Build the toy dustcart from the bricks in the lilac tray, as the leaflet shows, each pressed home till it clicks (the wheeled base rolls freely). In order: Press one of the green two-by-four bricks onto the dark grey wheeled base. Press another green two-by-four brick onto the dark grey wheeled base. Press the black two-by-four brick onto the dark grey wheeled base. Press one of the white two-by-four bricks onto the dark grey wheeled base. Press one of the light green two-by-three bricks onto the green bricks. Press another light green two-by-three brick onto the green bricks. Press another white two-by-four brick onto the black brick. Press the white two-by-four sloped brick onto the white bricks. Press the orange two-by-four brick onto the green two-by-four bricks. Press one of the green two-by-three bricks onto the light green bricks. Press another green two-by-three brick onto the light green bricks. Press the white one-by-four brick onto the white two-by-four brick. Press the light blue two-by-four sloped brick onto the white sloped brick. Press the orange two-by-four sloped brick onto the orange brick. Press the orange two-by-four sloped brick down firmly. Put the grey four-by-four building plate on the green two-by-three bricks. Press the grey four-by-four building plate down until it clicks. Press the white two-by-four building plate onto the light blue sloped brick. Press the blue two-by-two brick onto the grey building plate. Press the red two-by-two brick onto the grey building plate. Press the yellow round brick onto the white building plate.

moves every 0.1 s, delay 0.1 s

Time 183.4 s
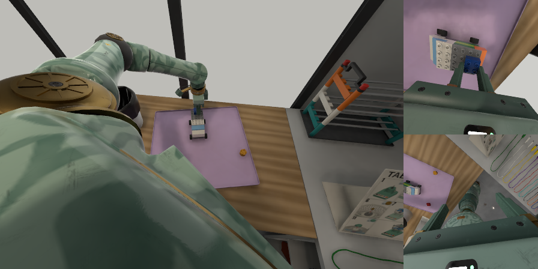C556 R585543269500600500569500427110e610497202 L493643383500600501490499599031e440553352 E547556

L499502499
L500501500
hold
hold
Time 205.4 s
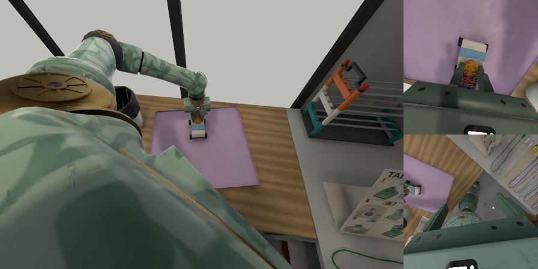C556 R585543269500600500569500427110e610497201 L493643367499600499401499489030e434551350 E547556

hold
L500500500500500500540
L500500500500500500540
L500498500500500500540
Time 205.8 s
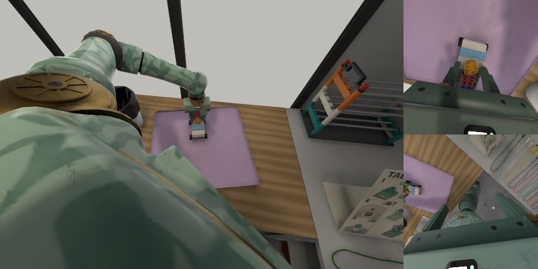C556 R585543269500600499569500427110e610497201 L493643367500600499401499489063e434551350 E547556

L500494499500500500540
L500486499
L499478498
L496470493
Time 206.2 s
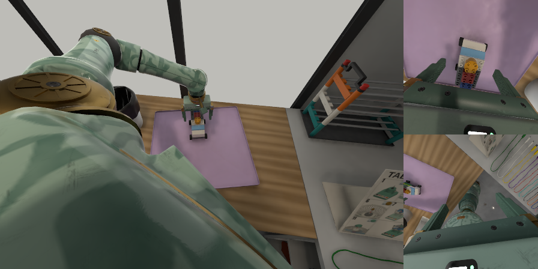C556 R585543269500600499569500427110e610497201 L493639366500600499401499490110e433550350 E547556

L493465484
L490463476
L489464471501500500500
L491472475
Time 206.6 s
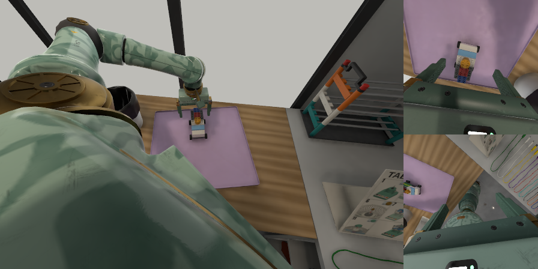C556 R585543269500600499569500427110e610497201 L490624359500600500401500489110e425544347 E547556

L493482483
L496491492
hold
hold
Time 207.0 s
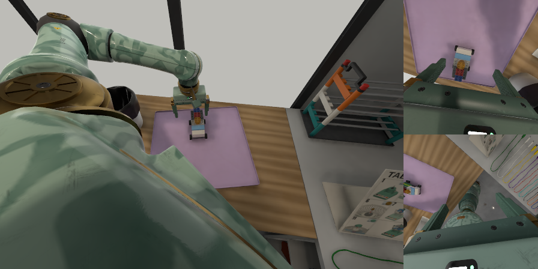C556 R585543269500600499569500427110e610497201 L487617353500600500401500489110e420541345 E547556

hold
hold
hold
hold
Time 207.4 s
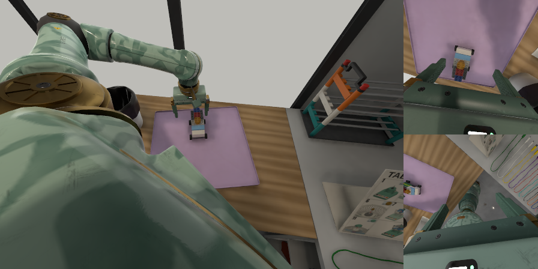C556 R585543269500600499569500427110e610497201 L487617353500600500401500489110e420541345 E547556

hold
hold
L500499499
hold
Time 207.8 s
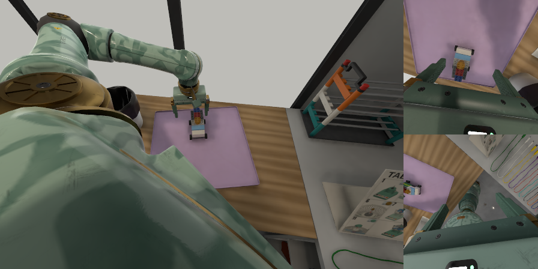C556 R585543269500600499569500427110e610497201 L487617353500600500401500489110e420541345 E547556

done
